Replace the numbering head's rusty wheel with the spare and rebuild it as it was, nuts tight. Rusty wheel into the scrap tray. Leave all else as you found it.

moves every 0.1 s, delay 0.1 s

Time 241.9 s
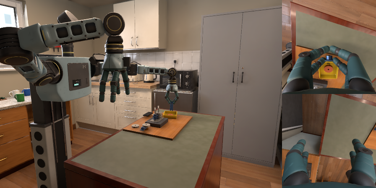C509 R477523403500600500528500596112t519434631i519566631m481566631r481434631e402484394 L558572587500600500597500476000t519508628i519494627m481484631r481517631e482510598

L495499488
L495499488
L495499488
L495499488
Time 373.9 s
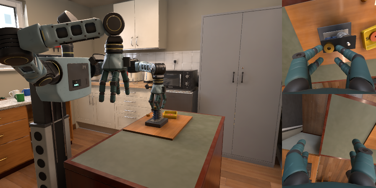C509 R477523403500600500528500596112t519434631i519566631m481566631r481434631e402484394 L524562514500600500556500583031t519523631i519477631m481477631r481523631e487504581

hold
hold
hold
Lt500494500i500505500m500505500r500495500
L499499501500501500500t500488500i500511500m500511500r500489500
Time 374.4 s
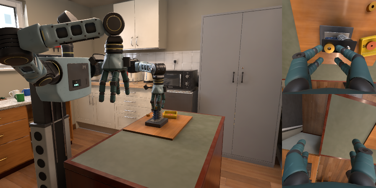C509 R477523403500600500528500596112t519434631i519566631m481566631r481434631e402484394 L525562514500600500545500589031t519523631i519477631m481477631r481523631e487504581

L499499501500502500500t500488500i500511500r500489500
L499499501500504500500t500498499i500503499m500502499r500497499
L498500499499512500500t500491495i500516493m500512494r500487494
L496500498499522500500t500482490i500529484m500524486r500476486
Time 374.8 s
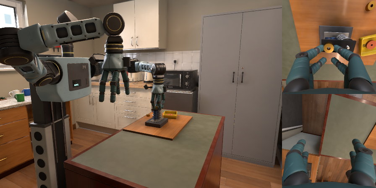C509 R477523403500600500528500596112t519434631i519566631m481566631r481434631e402484394 L525562514500600500547500588020t519517632i519481632m481486630r481514630e487504581

L494500496500540500500t500477488i500535479m500529482r500471481
L492499495500555500500m500521487r500479486
L490499495500566500500t500476488i500536479m500522486r500478486
L488499497500570500500e500497499
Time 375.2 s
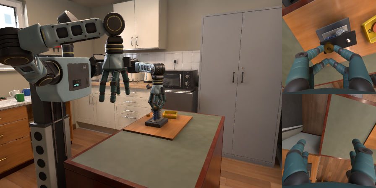C509 R477523403500600500528500596112t519434631i519566631m481566631r481434631e402484394 L523563512500600500588500548017t519516630i519483630m481494626r481505626e487505581

L487499499500571500500e500497500
L487499501500571500500
L488499504500571500500
L489499506500571500500
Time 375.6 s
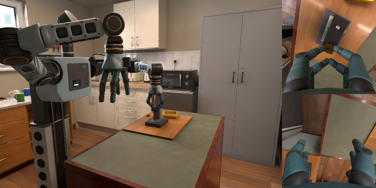C509 R477523403500600500528500596112t519434631i519566631m481566631r481434631e402484394 L519563512500600500597500477017t519516630i519483630m481495626r481505626e487504581

L490499508500572500500
L491499510500572500500
L494499511500571500500
L496499512500571500500
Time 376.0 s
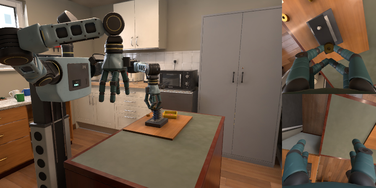C509 R477523403500600500528500596112t519434631i519566631m481566631r481434631e402484394 L516563514500600500548500412017t519516630i519483630m481495626r481505626e486505584

L498499513500571500500
L500499513499572500500e498500509
L503499512499572500500e498497507
L505499511500571500500
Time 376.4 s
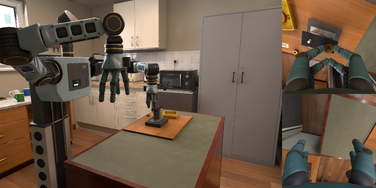C509 R477523403500600500528500596112t519434631i519566631m481566631r481434631e402484394 L516563518500600500467500405017t519516630i519483630m481495626r481505626e485506588

L507499509500571500500
L508499507500567500500
L506499505499548500500
L503499503499526500500
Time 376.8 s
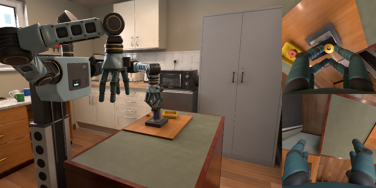C509 R477523403500600500528500596112t519434631i519566631m481566631r481434631e402484394 L518563521500600501409500458017t519516630i519483630m481495626r481505626e485505589

hold
L500499501500502500500
hold
hold
L499498501500499500500t500488496i500520492m500512494r500488494
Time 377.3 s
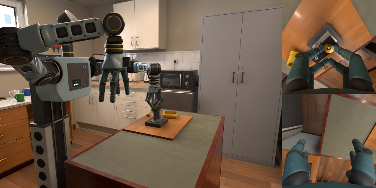C509 R477523403500600500528500596112t519434631i519566631m481566631r481434631e402484394 L519563521500600501404500471017t519516630i519484630m481495626r481505626e485505590

L498497500500496500500t500499500i500499500m500499500r500499500
L497497500500485500500t500502500i500498500m500498500r500502500
L495496499499472500500t500504500i500496500m500496500r500504500
L493497497499455500500t500505499i500495499m500492501r500510501
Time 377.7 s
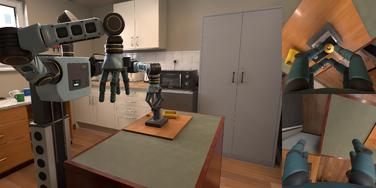C509 R477523403500600500528500596112t519434631i519566631m481566631r481434631e402484394 L518562521500600501409500458022t519519631i519481631m481492627r481507627e485505590

L492498495500442500500t500506500i500495500m500489503r500512503
L492500492500434500500t500503500i500497500m500489503r500512503
L493500491500431500500t500501501m500491503r500509503
L495500490500430500500m500494502r500506502e502498492
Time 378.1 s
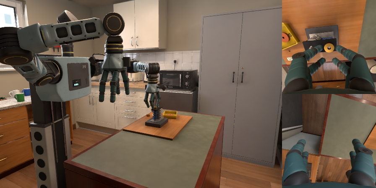C509 R477523403500600500528500596112t519434631i519566631m481566631r481434631e402484394 L516562518500600500459500409031t519524631i519477631m481481629r481519630e485505588

L498499490500429500500r500504501e503495488
L500499490500429500500e503496488
L503499490500429500500
L504499491500430500500
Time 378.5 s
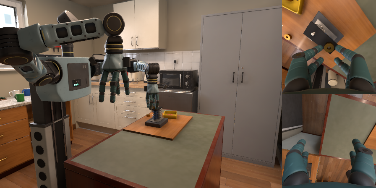C509 R477523403500600500528500596112t519434631i519566631m481566631r481434631e402484394 L516562515499600500530500404031t519523631i519477631m481478631r481523631e486504586

L507500493500430500500
L508500494500430499500
L509500496500429499500
L510499499500429500500
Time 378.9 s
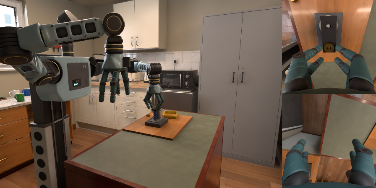C509 R477523403500600500528500596112t519434631i519566631m481566631r481434631e402484394 L518562512500600500590500457031t519523631i519477631m481478631r481523631e486504582

L510499501500430500500m500499500
L510499504500430500500
L509500505500430500500e500497498
L508501507500430500500
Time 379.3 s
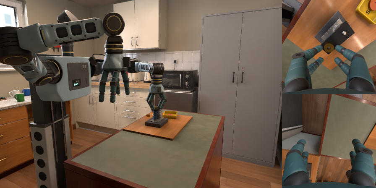C509 R477523403500600500528500596112t519434631i519566631m481566631r481434631e402484394 L522562512500600500593500537031t519523631i519477631m481477631r481523631e487504580

L507502508500433500500
L504501507500452500500
hold
hold
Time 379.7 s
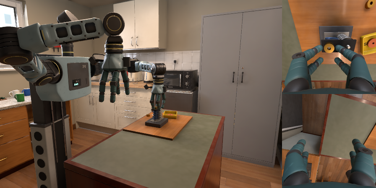C509 R477523403500600500528500596112t519434631i519566631m481566631r481434631e402484394 L524562514500600500546500589031t519523631i519477631m481477631r481523631e487504581

L499500501
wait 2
Lt500488500i500511500m500511500r500489500
hold
Lt500489500i500511500m500511500r500489500
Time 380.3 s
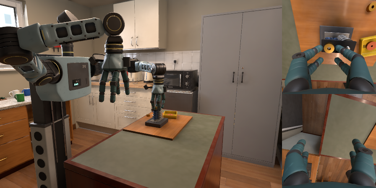C509 R477523403500600500528500596112t519434631i519566631m481566631r481434631e402484394 L525562514500600500545500589022t519519631i519480631m481481631r481519631e487504581

Lt500492496i500511496m500509496r500491496
L499501500500501500500t500477486i500535479m500529481r500470481
L498501500500503500500t500464474i500549457m500542462r500458461
L498500499500511499500t500462472i500550451m500539461r500461460
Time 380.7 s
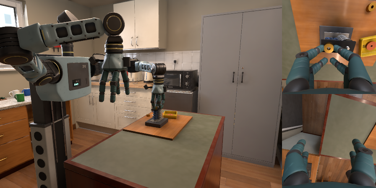C509 R477523403500600500528500596112t519434631i519566631m481566631r481434631e402484394 L525562514500600500545500589017t519516631i519483631m481493627r481506627e487504581

L497499498500522499500t499461471i500551450m500539461r500461460
L495499496500536500500
L493499495500548500500
L492499495500555500500
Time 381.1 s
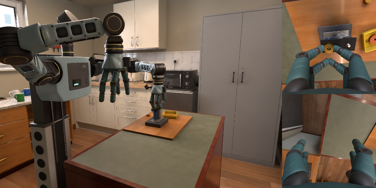C509 R477523403500600500528500596112t519434631i519566631m481566631r481434631e402484394 L524563513500600500568500573016t518515630i519484631m481495626r481504626e487504581

L491499496500555500500
L493499498500539500500
L495499499500521499500
hold
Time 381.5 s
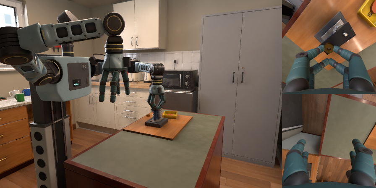C509 R477523403500600500528500596112t519434631i519566631m481566631r481434631e402484394 L522563512499600500596501528015t518515630i519484631m481495626r481504626e487505580

hold
L499499500500500500500
hold
hold
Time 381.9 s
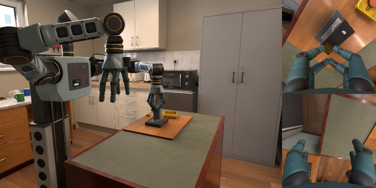C509 R477523403500600500528500596112t519434631i519566631m481566631r481434631e402484394 L521563512500600500598500522015t518515630i519484631m481495626r481504626e487505580

hold
hold
L496499500500513500500t501461472i499551449
L494499500500527500500
L492499500500538499500
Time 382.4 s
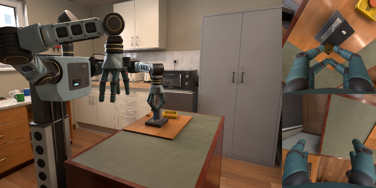C509 R477523403500600500528500596112t519434631i519566631m481566631r481434631e402484394 L521563512499600500598501519015t518515630i519484631m481495626r481504626e487505580

L492499501500539499500
L494499501500528499500
hold
L498499501
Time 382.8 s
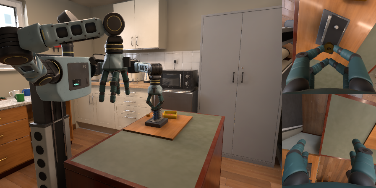C509 R477523403500600500528500596112t519434631i519566631m481566631r481434631e402484394 L519563512500600500597500476016t519515630i519484631m481495626r481504626e487505581

hold
L498499501500500500500
hold
L497499501500507500500
L495499502500520500500
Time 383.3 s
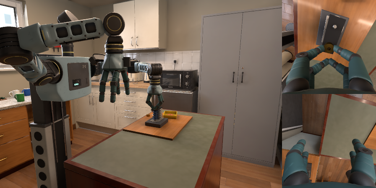C509 R477523403500600500528500596112t519434631i519566631m481566631r481434631e402484394 L519563512499600500597501474016t519515630i519484631m481495626r481504626e487505581

L494499503500532500500
L493499504500539499500
L494499504500534499500
L496499503500522500500
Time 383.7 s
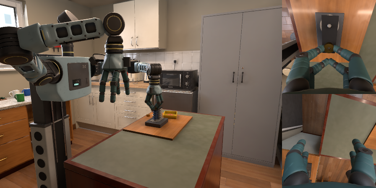C509 R477523403500600500528500596112t519434631i519566631m481566631r481434631e402484394 L518563512500600500581501442016t519515630i519484631m481495626r481504626e486505583

hold
hold
hold
Lt500461473i499551448
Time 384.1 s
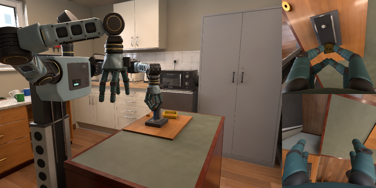C509 R477523403500600500528500596112t519434631i519566631m481566631r481434631e402484394 L517563513499600501573501432016t519515630i519484631m481495626r481504626e486505583

L498499502499502499500e500495500
L497499503499513499500e500497501
L496499505499526499500
L495499506500537500500
L496499507500539500500
